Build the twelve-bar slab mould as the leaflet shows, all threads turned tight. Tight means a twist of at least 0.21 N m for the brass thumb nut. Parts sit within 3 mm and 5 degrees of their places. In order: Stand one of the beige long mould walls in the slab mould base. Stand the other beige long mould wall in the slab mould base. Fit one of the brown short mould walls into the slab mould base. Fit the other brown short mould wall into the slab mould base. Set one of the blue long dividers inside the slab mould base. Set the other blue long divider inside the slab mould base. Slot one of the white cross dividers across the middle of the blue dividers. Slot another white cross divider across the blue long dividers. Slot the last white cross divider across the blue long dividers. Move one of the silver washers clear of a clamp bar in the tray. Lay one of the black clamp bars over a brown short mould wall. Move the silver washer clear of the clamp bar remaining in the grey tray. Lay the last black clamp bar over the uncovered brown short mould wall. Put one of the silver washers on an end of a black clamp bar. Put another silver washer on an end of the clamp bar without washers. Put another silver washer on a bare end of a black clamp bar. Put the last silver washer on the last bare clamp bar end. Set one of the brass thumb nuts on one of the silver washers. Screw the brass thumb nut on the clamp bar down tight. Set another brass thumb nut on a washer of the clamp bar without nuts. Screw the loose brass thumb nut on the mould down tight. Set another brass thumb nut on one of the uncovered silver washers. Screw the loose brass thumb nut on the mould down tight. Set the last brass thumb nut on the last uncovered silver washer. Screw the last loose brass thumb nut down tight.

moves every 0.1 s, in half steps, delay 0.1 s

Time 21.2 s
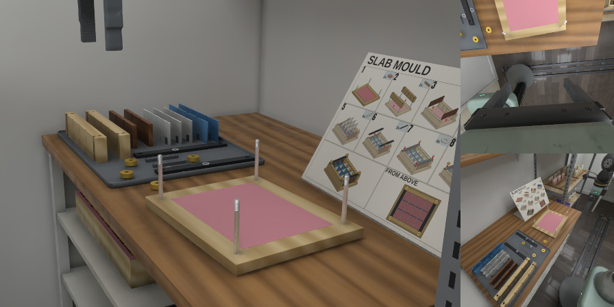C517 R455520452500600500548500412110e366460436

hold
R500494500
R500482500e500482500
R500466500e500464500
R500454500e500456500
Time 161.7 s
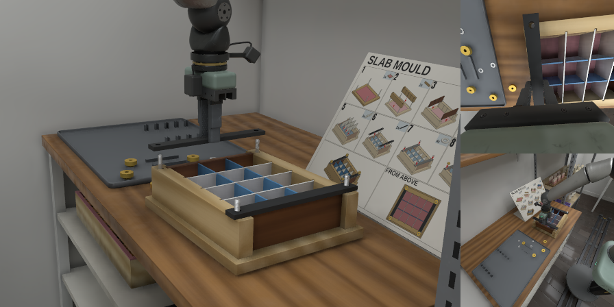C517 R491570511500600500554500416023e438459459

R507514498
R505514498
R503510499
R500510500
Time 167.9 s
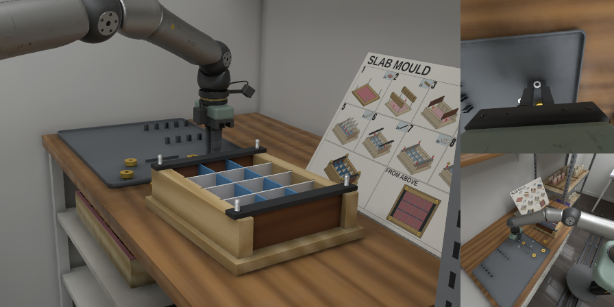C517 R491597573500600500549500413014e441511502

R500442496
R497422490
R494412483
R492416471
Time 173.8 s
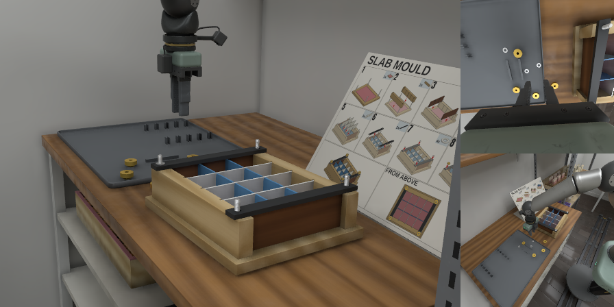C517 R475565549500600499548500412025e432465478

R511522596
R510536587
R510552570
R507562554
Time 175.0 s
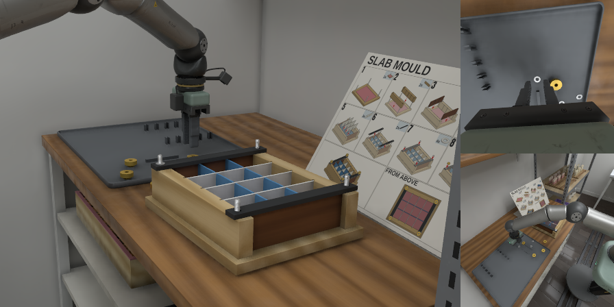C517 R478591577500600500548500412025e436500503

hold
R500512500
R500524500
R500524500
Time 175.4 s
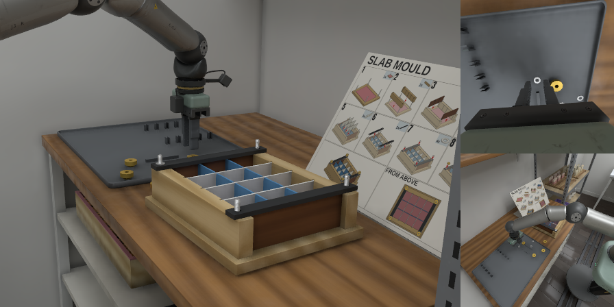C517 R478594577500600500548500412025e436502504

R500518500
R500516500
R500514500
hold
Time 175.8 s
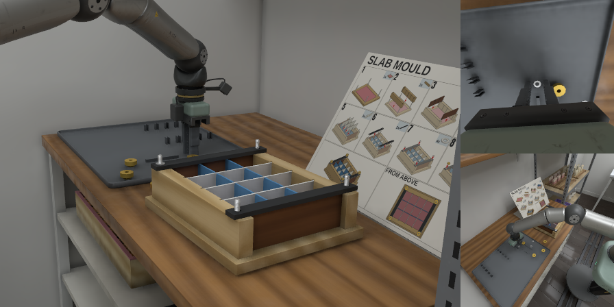C517 R478598577500600500548500412025e436504504

hold
R500500500500500500493
hold
R500500500500500500493
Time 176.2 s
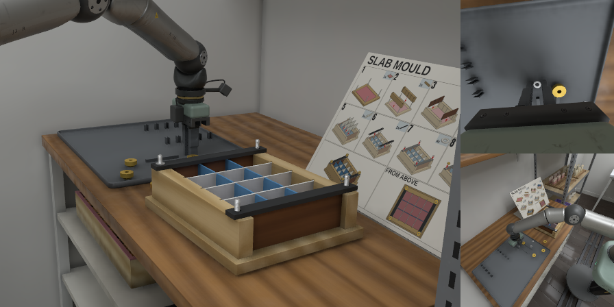C517 R478598577500600500548500412018e436504504

hold
R500500500500500500494
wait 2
R500484500e506492489
R500462500e505480487
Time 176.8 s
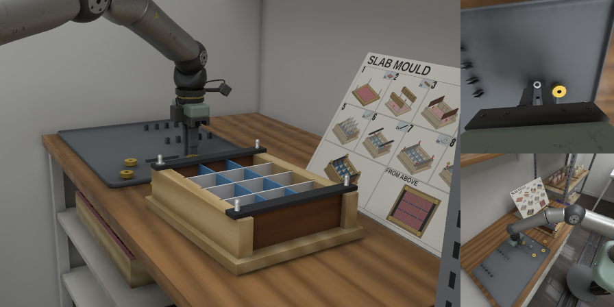C517 R477596577500600500548500412015e437503504

R501436496e496462488
R501418492500502500500
R504408478500506500500
R506412462500510500500
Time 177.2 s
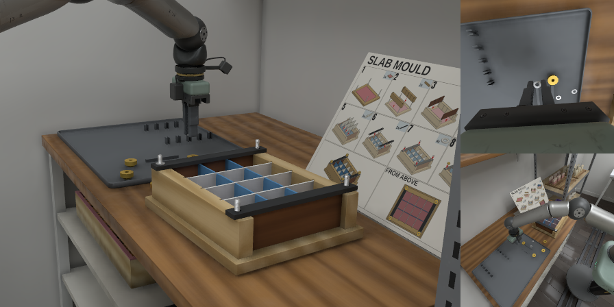C517 R478582575500600500547500412015e436496501

R511426442500514500500
R515440422499520502500
R517460406499524502500
R519480398500526500500
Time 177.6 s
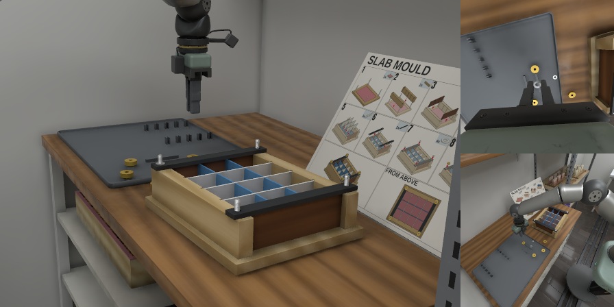C517 R481566558500600501533500406015e435474487

R518494396500528500500
R519498394497528501500
R519500394499528502500
R518500396500528500500
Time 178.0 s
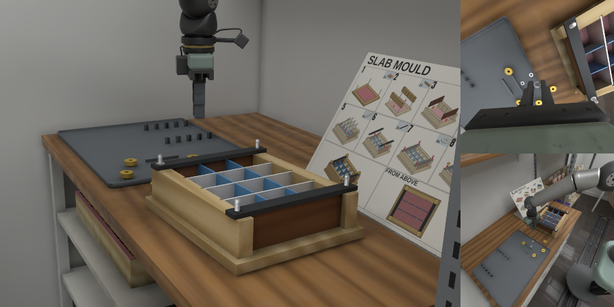C517 R485565534500600501512501401014e434463474

R519500394500528500500e495468445
R519500394500526500500e497472445
R521500395500526500500e495474451
R520498396498528499500e493478457
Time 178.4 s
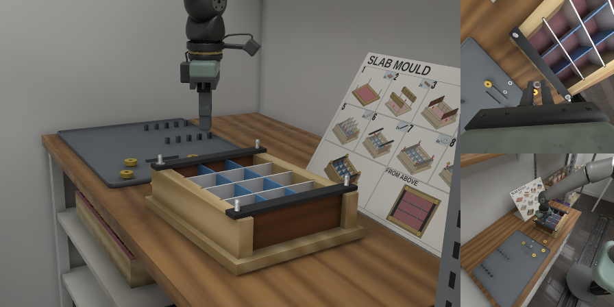C517 R490565511500600501491501400014e432456462

R519500394497528501500
R519500394499528502500
R521500395500528500500
R518500396500528500500
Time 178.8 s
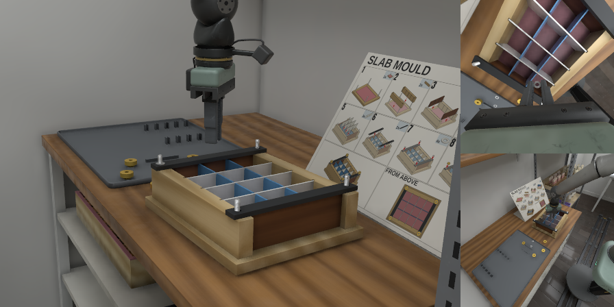C517 R494565490500600500471500404014e431453454

R518500396500528500500
R519500394500528500500
R520502396500526500500
R521502401498526499500
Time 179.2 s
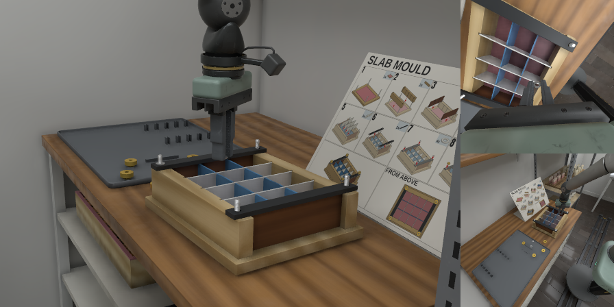C517 R498565467500600501452501413014e430451446

R516506412498524499500
R513512426500520500500
R509516442500514500500
R507518458500510500500
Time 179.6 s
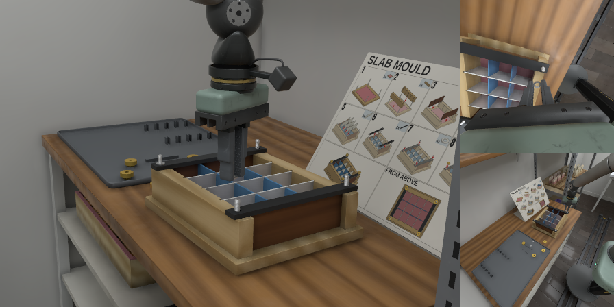C517 R502568447500600500437501422014e432451438

R505518476500506500500
R504514489500504500500
R501508498
hold
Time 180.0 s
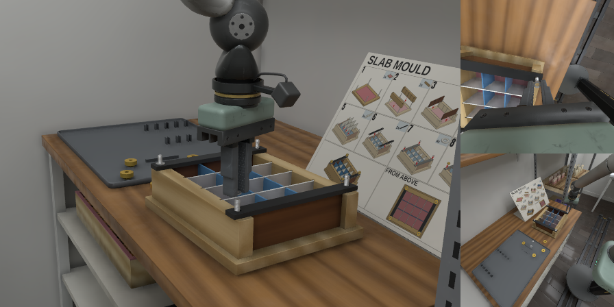C517 R503571443500600500434501425014e434453437

hold
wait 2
R503502499
R505506498
R505510498
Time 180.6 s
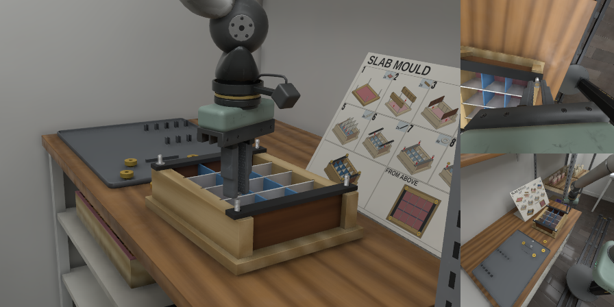C517 R503571443500600500434501425014e435453437

R503510499
R500508500
R500508500
R500512500
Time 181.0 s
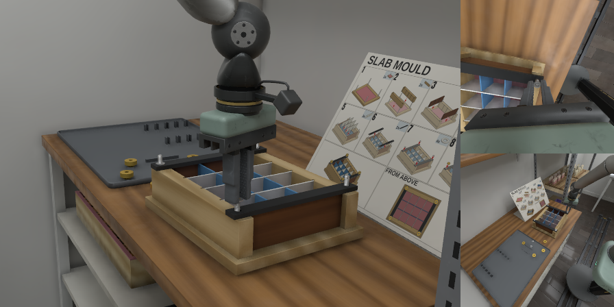C517 R504573443500600500434500425014e436454437

R500514500
R500514500
R500512500
hold
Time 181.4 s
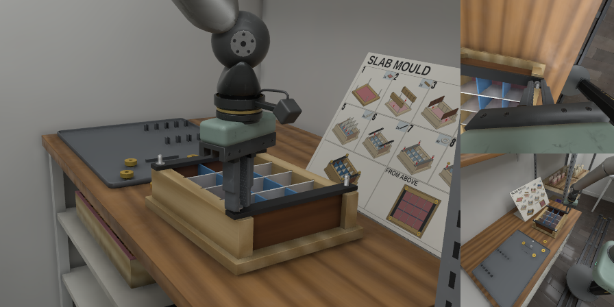C517 R504576443500600500434501425014e438456437

hold
hold
R500500500500500500511
hold
hold
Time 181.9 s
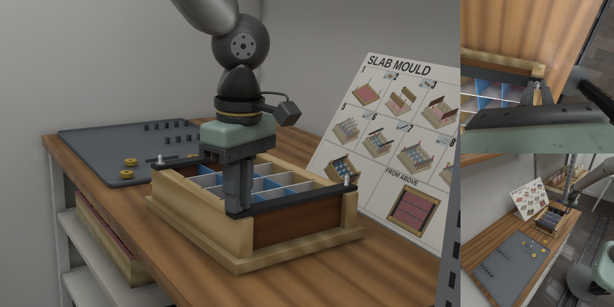C517 R504576443500600500434501425026e438456437

hold
R500492500
R500478500e489490494
R497462514e481484499
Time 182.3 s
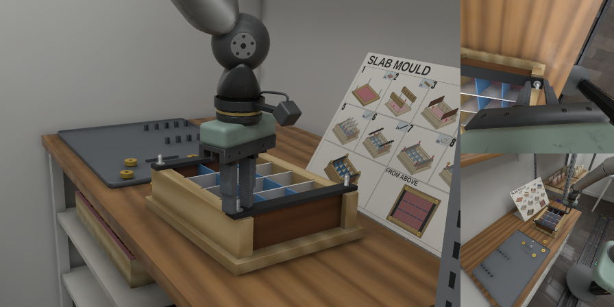C517 R504576443500600500434501425025e437455437

R490452539500504500500e471478515
R483458566500506500500
R478474586500508500500
R476488596499510502500
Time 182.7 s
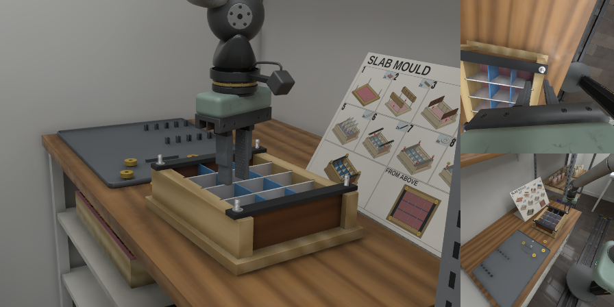C517 R501566454501600500432501427025e431450442

R475494600499510502500
R475498600500510500500
R475500600500510500500
R475502600500510500500
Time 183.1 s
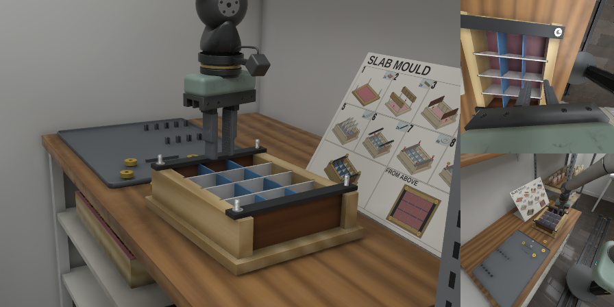C517 R495565476500600500426500433025e428450453

R475502600500510500500
R474500601500510500500
R475500600500508500500
R477500600500508500500e497514542
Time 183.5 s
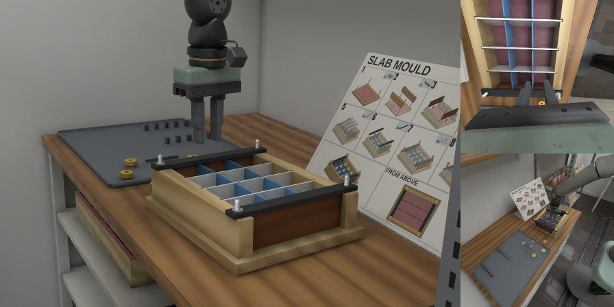C517 R490565495500600499422500438025e427452461

R475500600503510499500
R475502600502510501500
R475504600500510500500
R476512598500510500500
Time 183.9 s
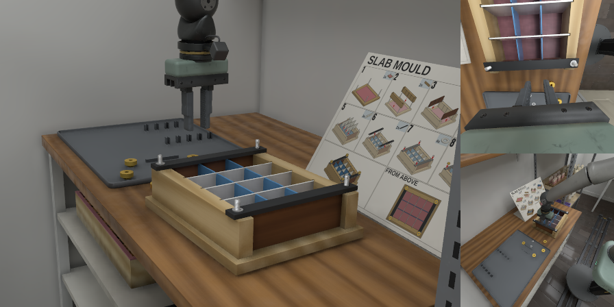C517 R484565521500600500417500444025e426457475

R476526591500508500500
R480544580500508500500
R485558563501506498500
R490564543503504499500
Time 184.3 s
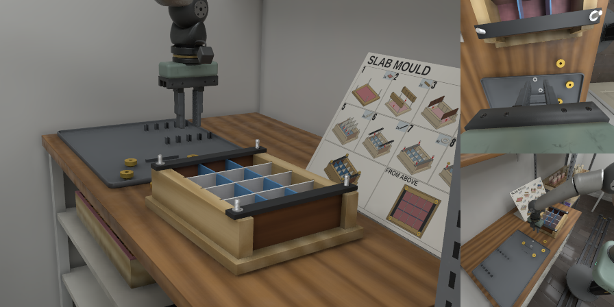C517 R479573540500600499413500450025e426466487

R494566528
R496560516
R497550507500500500500
R499536504
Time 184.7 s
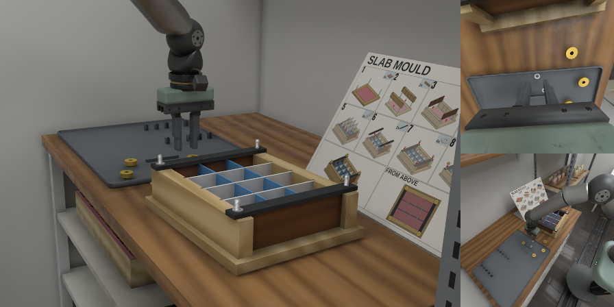C517 R477587545500600500413500451025e429474493

R500524500
R502512501
hold
hold
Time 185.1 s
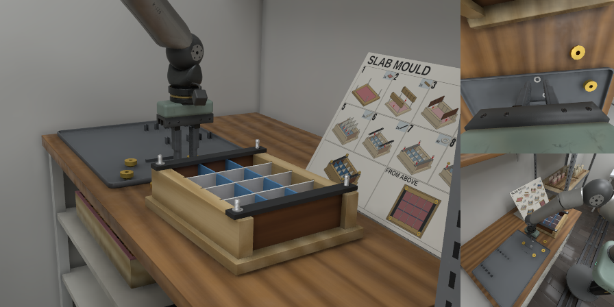C517 R477591546500600500413500451025e430476494

hold
R498512499
R498524499
R500524500
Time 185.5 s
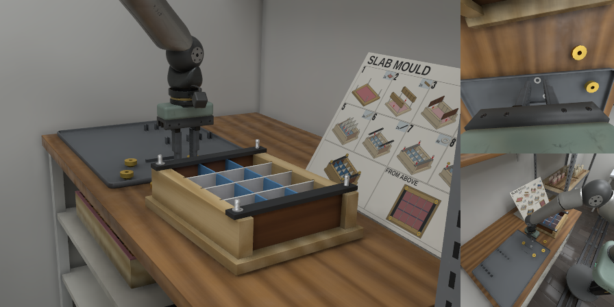C517 R477593545500600500413500451025e430476494

R501518503
R499516502
R500514500e509508499
hold
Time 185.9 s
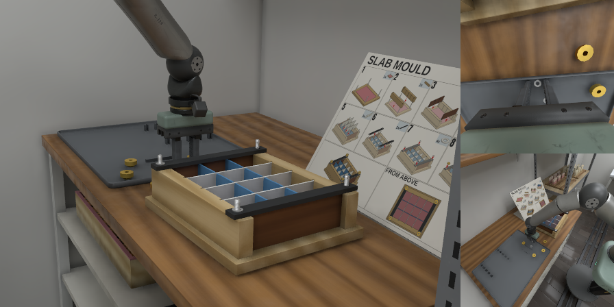C517 R477598546500600500413500451025e432479495

hold
hold
R498500499500500500493
hold
hold
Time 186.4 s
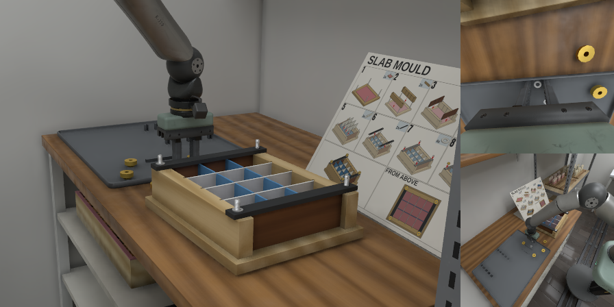C517 R477598546500600500413500451018e432479495

R502500501500500500493
hold
R500500500500500500494
hold
